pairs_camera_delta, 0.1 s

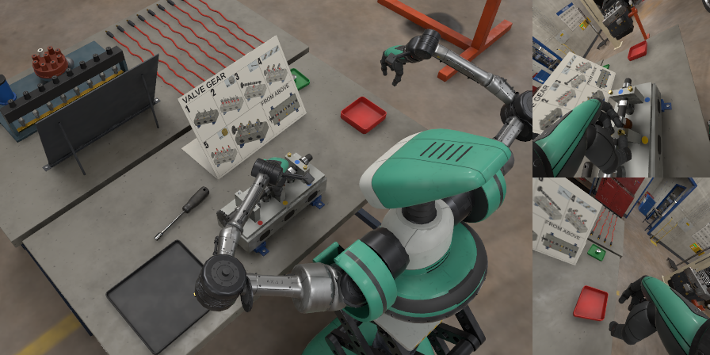R 385 -313 1678, 2 61 79, -43 -71 56, 22, tips 15 21 124, 16 72 125, 6 44 74, -10 40 66, -21 39 60. L 40 27 1546, 1 61 79, -20 78 -60, 7, tips 18 -31 106, 18 -63 108, 6 -43 74, -10 -40 66, -21 -39 59. Base. Camera 1404, -2 -61 -80

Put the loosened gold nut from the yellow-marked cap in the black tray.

R: position x=+0 y=+0 z=+0 thumb thumb_x=+0 thumb_y=+0 thumb_z=+0 index index_x=+0 index_y=+0 index_z=+0 middle middle_x=+0 middle_y=+0 middle_z=+0 ring ring_x=+0 ring_y=+0 ring_z=+0 little little_x=+0 little_y=+0 little_z=+0 | L: position x=+1 y=+0 z=+1 rotation rx=+0.3 ry=+14.4 rz=+17.9 grip=-7 thumb thumb_x=+0 thumb_y=-4 thumb_z=+0 index index_x=+0 index_y=+6 index_z=+0 middle middle_x=+0 middle_y=+0 middle_z=+0 ring ring_x=+0 ring_y=+0 ring_z=+0 little little_x=+0 little_y=+0 little_z=+0 | base forward=+0 left=+0 turn_left=+0.0
